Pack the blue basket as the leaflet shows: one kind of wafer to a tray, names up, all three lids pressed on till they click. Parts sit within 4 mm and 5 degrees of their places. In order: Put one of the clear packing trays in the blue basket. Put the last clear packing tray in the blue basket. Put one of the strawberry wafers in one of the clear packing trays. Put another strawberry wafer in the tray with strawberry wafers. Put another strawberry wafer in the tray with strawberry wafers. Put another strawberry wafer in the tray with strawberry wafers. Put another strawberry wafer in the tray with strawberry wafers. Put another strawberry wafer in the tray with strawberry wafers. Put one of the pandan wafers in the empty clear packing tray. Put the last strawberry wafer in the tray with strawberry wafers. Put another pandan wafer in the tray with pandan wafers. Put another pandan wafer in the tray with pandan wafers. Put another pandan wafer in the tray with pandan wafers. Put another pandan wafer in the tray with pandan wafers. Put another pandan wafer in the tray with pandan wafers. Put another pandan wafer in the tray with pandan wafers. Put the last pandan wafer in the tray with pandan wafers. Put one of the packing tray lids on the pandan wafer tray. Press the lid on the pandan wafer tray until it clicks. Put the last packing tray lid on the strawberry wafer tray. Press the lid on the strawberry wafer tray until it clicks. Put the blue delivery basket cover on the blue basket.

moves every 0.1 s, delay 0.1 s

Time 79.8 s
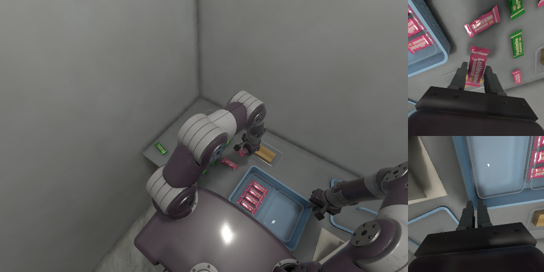C556 R619705286500600500422500562012e603582270 L560705349508599512484490598039e528587322

L516499447508534500500
L517499446509534500500
L516500445509534501500
L515502447509534502500
L513506452509532502500
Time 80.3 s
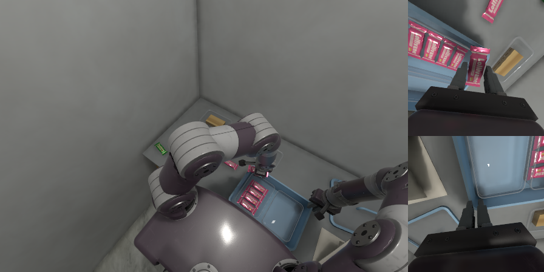C556 R619705286500600500422500562012e603582270 L568705324516597521540475588039e528588299

L509514468507522502500
L504520486503511501500
L500514496501505500500
L499504499500502500500
hold
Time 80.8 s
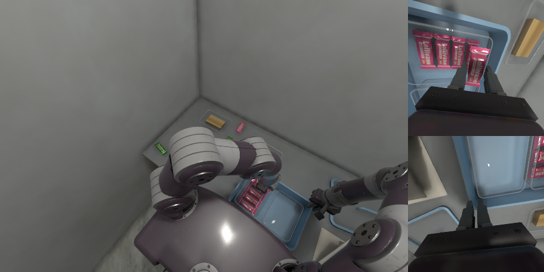C556 R619705286500600500422500562012e603582270 L571712315518596523560471574039e528595292

hold
hold
hold
hold
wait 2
L499510500
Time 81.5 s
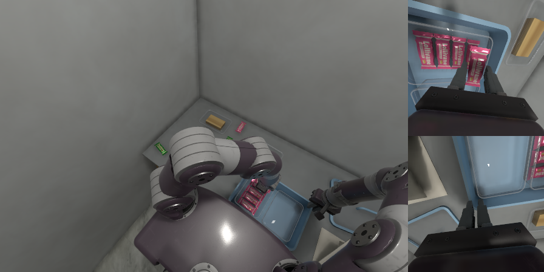C556 R619705286500600500422500562012e603582270 L571712315518596523560471574039e528595293

L500521501
L500527501
L500528501
L500521501
L499512500
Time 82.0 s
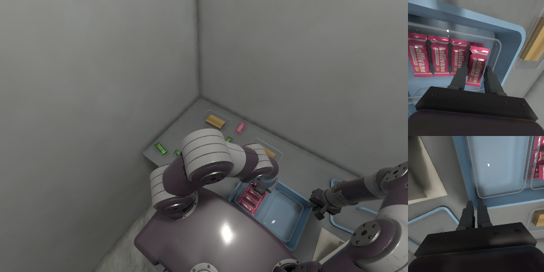C556 R619705286500600500422500562012e602582270 L571724315518596523560471575039e530608293

L499505500
L499501500500500499503
hold
hold
hold
